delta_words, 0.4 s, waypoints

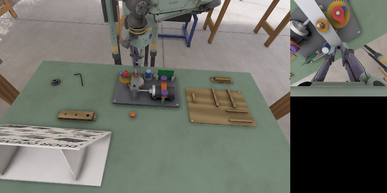R -17 456 556, 1 100 1, -80 0 60, 17. Base. Camera 1411, 3 80 60, 100 -4 0

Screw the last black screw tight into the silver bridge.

R left 5 down 2 away 1 ccw 47 tipright 1 close 17
